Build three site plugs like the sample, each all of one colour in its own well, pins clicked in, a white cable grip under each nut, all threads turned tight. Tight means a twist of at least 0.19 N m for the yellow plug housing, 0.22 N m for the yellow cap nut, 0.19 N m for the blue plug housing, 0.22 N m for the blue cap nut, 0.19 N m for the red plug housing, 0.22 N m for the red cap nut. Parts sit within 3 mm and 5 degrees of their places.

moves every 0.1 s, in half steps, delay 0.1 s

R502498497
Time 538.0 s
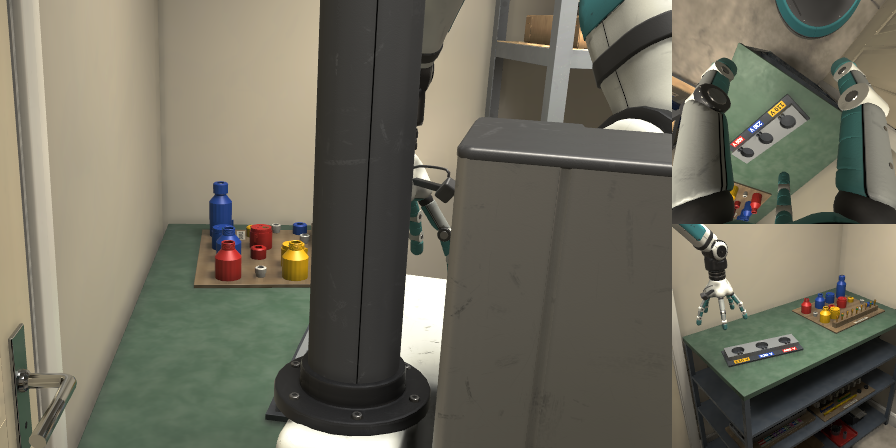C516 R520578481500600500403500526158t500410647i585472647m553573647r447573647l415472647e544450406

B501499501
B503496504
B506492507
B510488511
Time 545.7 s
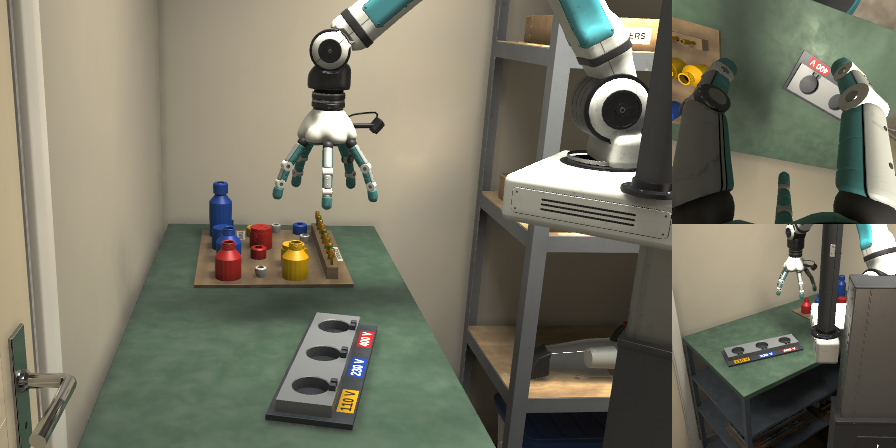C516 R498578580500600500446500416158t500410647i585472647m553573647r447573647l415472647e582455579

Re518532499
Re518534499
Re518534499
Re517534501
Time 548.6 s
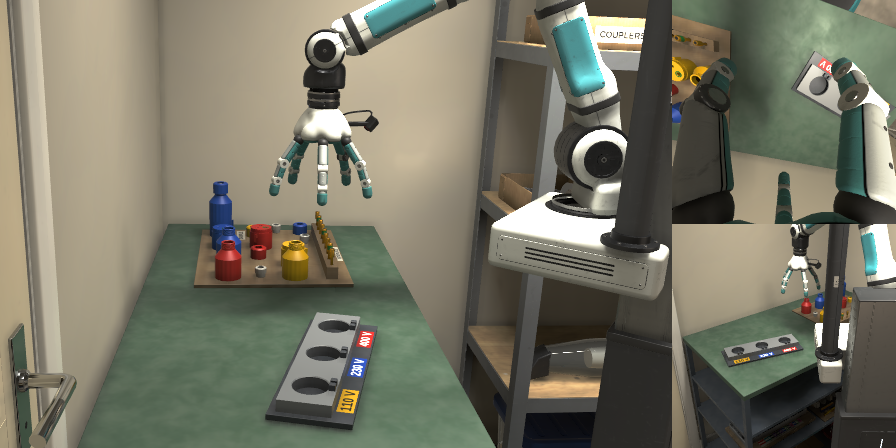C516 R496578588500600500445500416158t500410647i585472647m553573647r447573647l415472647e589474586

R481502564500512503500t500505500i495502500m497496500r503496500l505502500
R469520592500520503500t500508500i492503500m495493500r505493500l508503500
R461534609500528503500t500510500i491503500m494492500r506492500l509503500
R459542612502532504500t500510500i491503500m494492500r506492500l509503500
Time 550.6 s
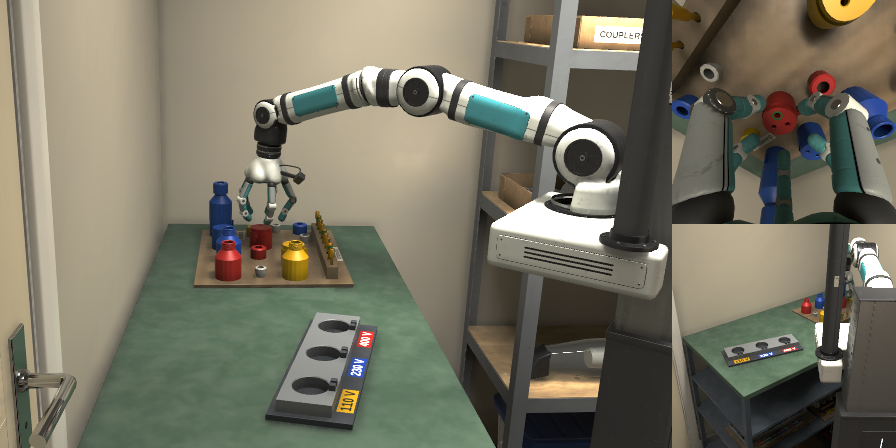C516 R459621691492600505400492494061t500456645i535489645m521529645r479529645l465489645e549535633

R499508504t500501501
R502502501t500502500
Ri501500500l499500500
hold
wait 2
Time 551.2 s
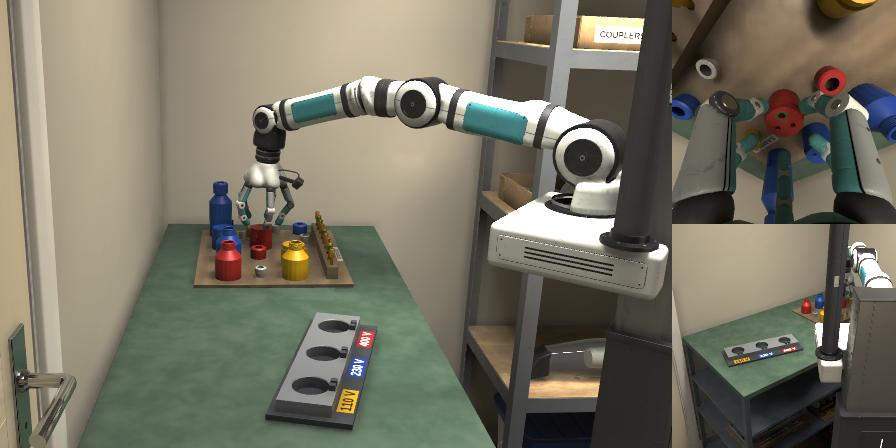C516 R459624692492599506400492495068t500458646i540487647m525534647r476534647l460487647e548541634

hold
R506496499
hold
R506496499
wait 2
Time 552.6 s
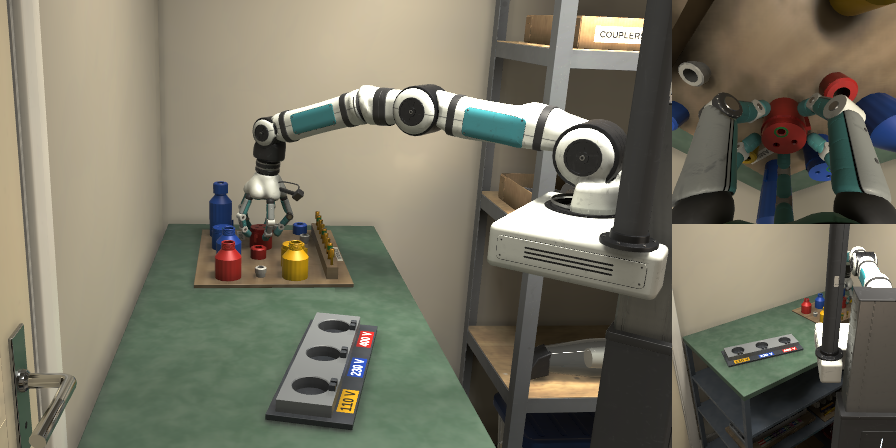C516 R459631692492599506401492493059t500462647i536489647m522530647r478530647l464489647e548545634

Rt500504499i494502498m496495498r504494498l506502498
Rt500514493i480506490m487483490r513482490l520506490
Rt500523488i468510482m480473482r520472481l532510482
Rt500526486i465511478m478470478r522470477l535511478
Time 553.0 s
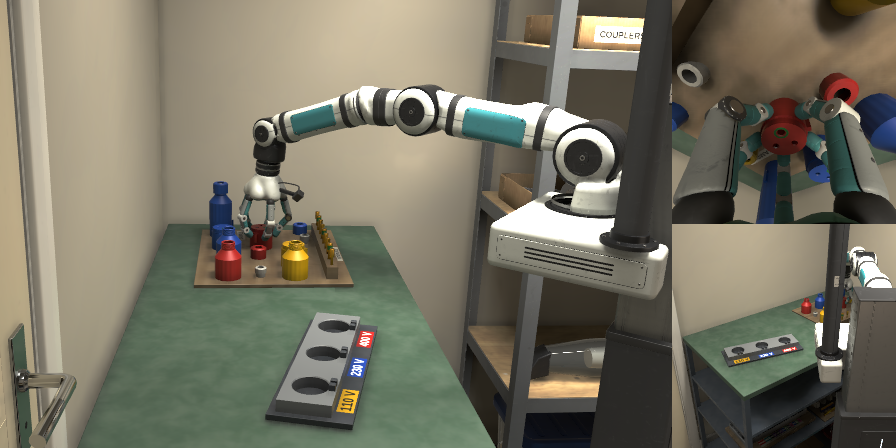C516 R459631692492599506401492493051t500466646i532490646m520527646r480527647l468490646e548545634

Ri465511479m479471479r522471479l534511479
Rt500525487l534511480
R504494498
R504482498500498500500
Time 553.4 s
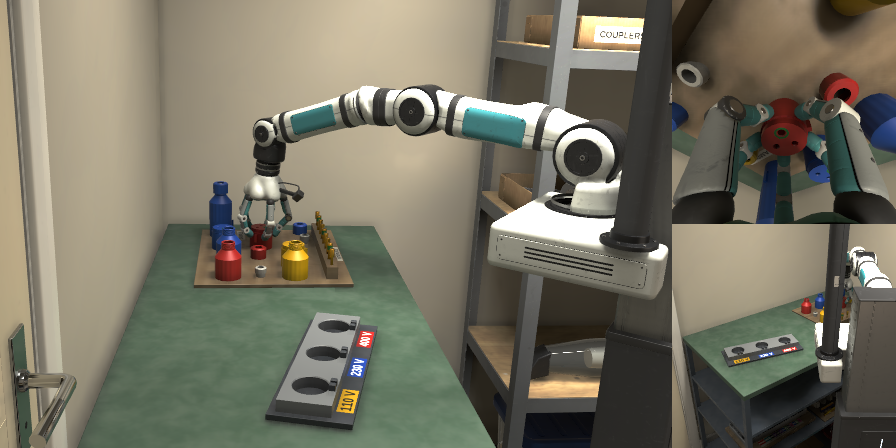C516 R459631692492599506401492493050t500467646i532490646m520527646r480527646l469490646e548545634

R504462498500494500500
R509430489500486500500
R514406475498476499500
R521404453500468497500
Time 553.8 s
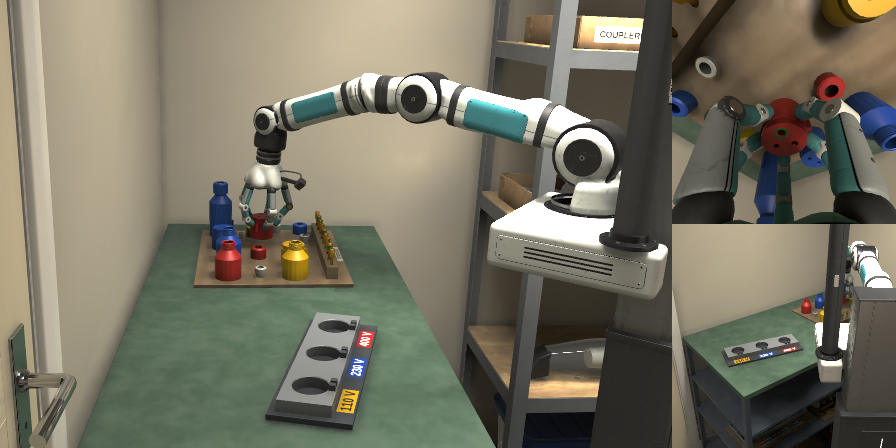C516 R460621690491599505401492486050t500467646i532490646m520527646r480527646l469490646e549538633

R529420434500462497500
R536440414500458497500
R541460398500454497500
R545480386500452497500
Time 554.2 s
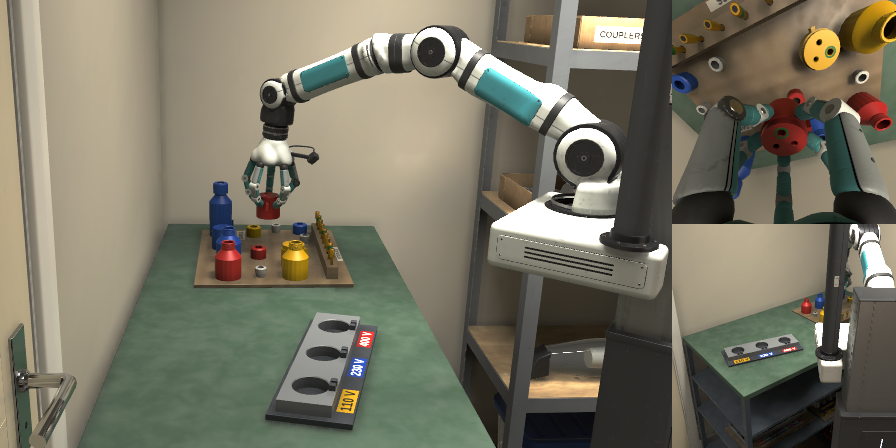C516 R465606675492600503409494458050t500467646i532490646m520527646r480527646l469490646e554515626

R548494383498454496500
R548504385498456496500
R546508384498458499500
R546508384498458499500
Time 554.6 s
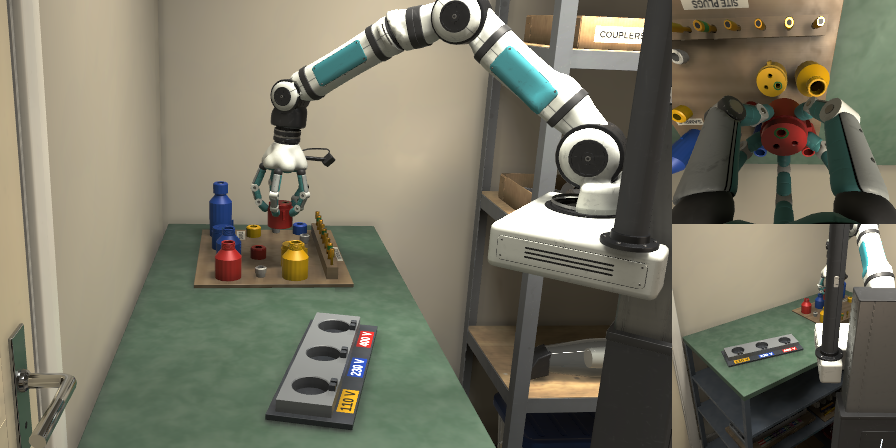C516 R474606650493600500429495430050t500467646i532490646m520527646r480527646l469490646e561498614

R546508384498458499500
R546508384497458500500
R546508384497458500500
R548508385498458499500
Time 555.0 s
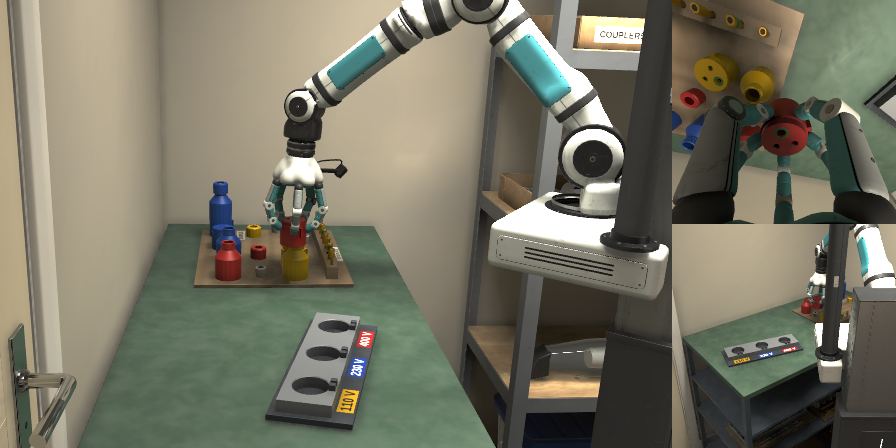C516 R483608624493600497454495412050t500467646i532490646m520527646r480527646l469490646e567488603

R546508384498458499500
R546508384497460500500
R545508386497460500500
R547510387497460500500
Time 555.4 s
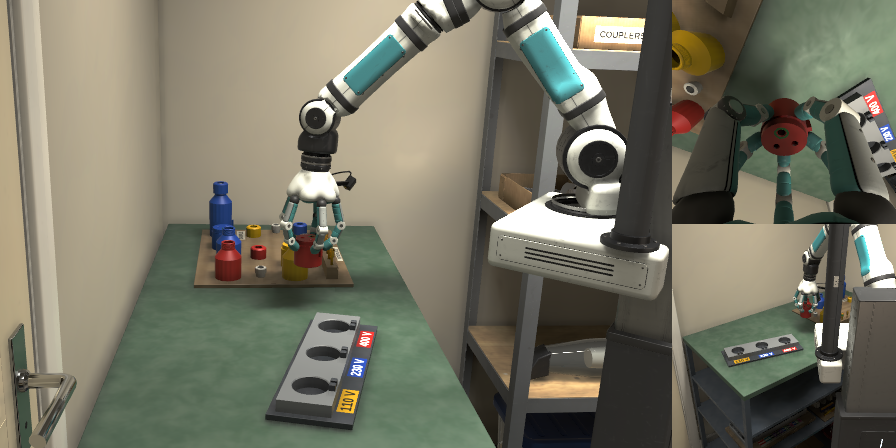C516 R492610599495600495482494402050t500467646i532490646m520527646r480527646l469490646e573483594

R545512386496460502500
R546518389496462502500
R544522395496464502500
R534528413497472500500
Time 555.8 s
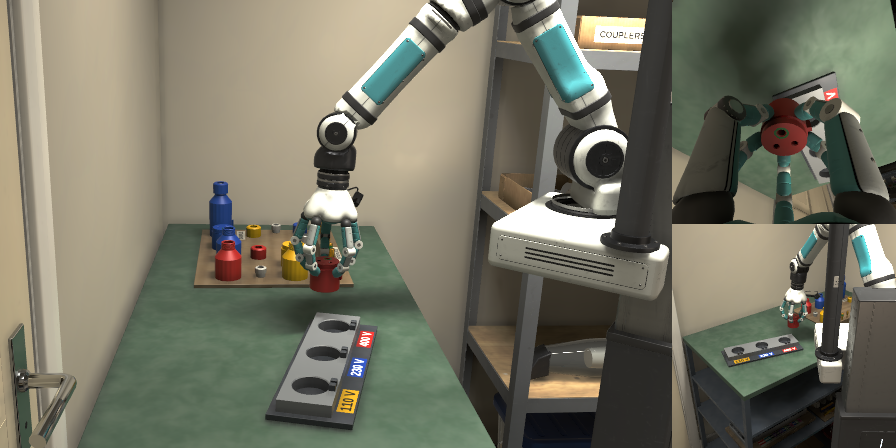C516 R501614575495600492511493401050t500467646i532490646m520527646r480527646l469490646e576480585

R527534435499482502500i465510479r522472480l533512481
R518532461499490502500
R509524482
R504512495498498499500
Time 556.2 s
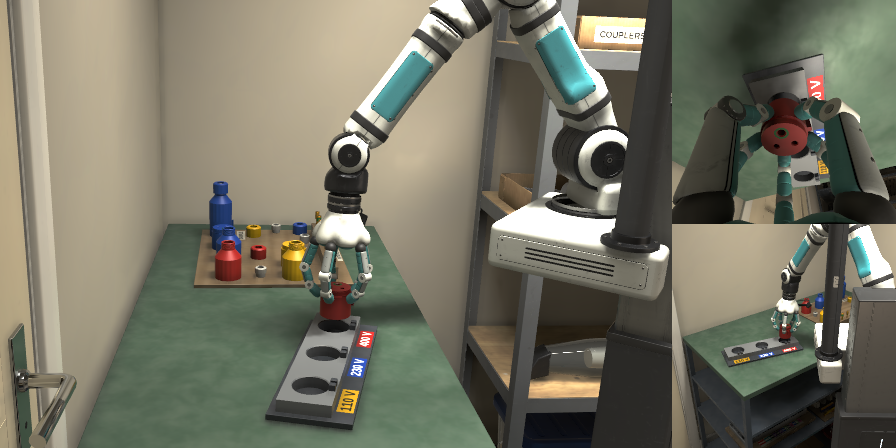C516 R505621562496600491524492403050t500467646i532490646m520526646r481527646l469491646e575481579

R504504501
hold
Ri465512479m477472480r521471480l534510481
hold
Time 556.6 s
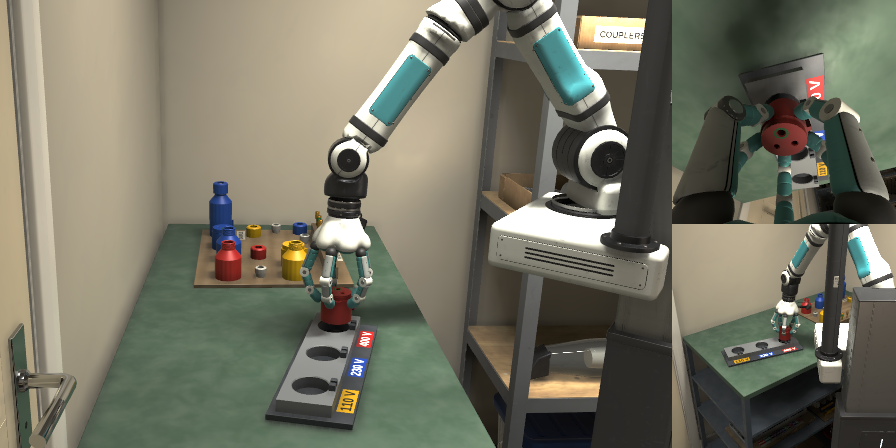C516 R506622562497599491524492403050t500467646i532489646m520526646r481527646l468491646e573482579

hold
hold
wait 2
R502498501
hold
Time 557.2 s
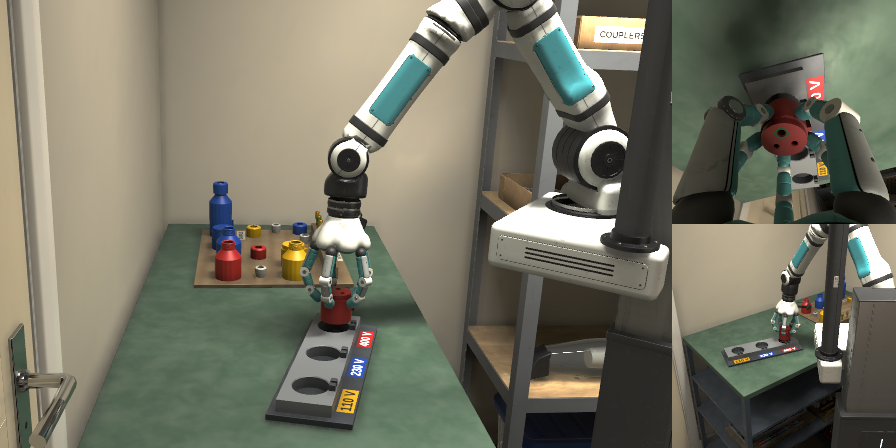C516 R506622562496599490524492403050t500467646i532490646m520527646r480527646l469490646e573482579

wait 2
R502500501
R500504500502500501500
R498508499503500500500
R500510497
